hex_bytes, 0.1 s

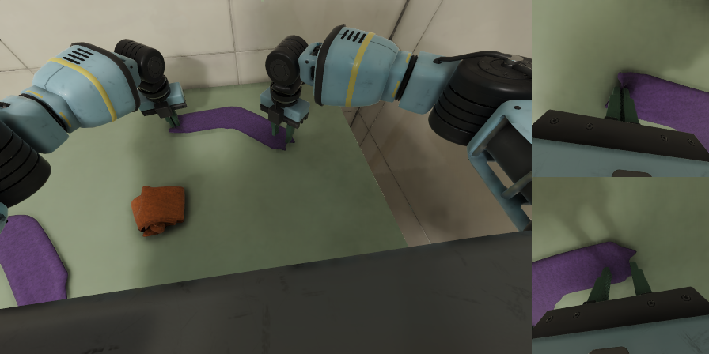R 45 450 420, 1 100 1, 80 0 -60, 34. L -274 465 485, -5 98 17, 95 0 31, 3. Base. Head -8 58. Camera 1281, 0 85 53, 100 0 0

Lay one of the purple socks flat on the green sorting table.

8037EE81A800800800B08800800800800800800FDA800800800800800
